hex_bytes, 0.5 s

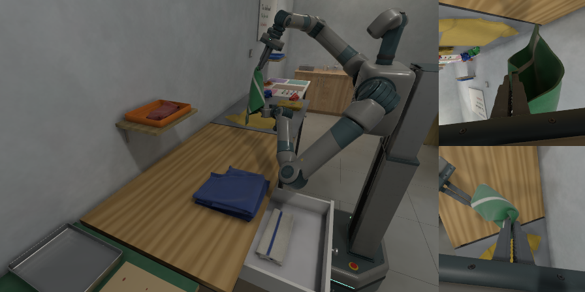R 238 218 1374, -35 92 15, -63 -35 69, 5. L 261 469 1323, -25 24 94, -97 0 -26, 3. Base. Camera 1479, 0 48 88, 100 1 0

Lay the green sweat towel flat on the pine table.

83A85293E8086D4BF5FFF7C07E07757F69227D6FFF800800800
